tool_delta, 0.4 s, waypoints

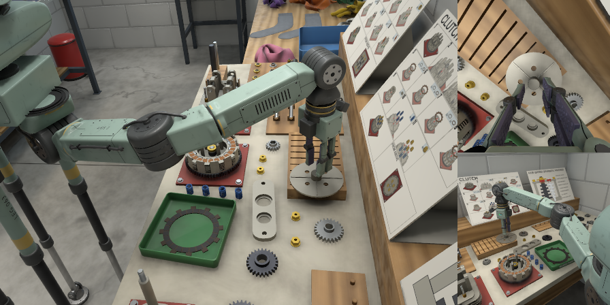R 157 602 717, 0 100 0, 59 0 -81, 33. Base. Camera 691, -6 61 79, 100 9 0

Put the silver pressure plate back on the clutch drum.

R501500525500500500500 B500500500
